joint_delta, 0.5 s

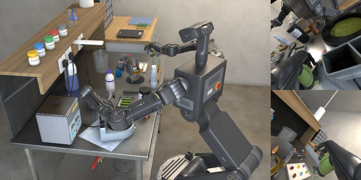R joints 83 55 -84 127 10 -81 86, 554 -206 970, 66 -8 -75, 74 -12 66, 23, tips 4 19 123, 21 80 126, 5 33 83, -13 81 122, -21 38 54. L joints 51 63 -46 83 109 -104 -99, 400 362 799, 0 -1 -100, 48 88 -1, 7, tips 18 -31 106, 18 -63 108, 6 -43 74, -10 -40 66, -22 -39 59. Torso joints 298. Base. Camera -691 1322 1873, 57 -63 -52, -75 -66 -2

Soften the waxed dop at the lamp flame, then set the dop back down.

R500500500500500500500501t500500500m500500500r500500500l500501500 L500500500499500500499494t500495500i501501500m500500501r500500500l500500501 B500500500
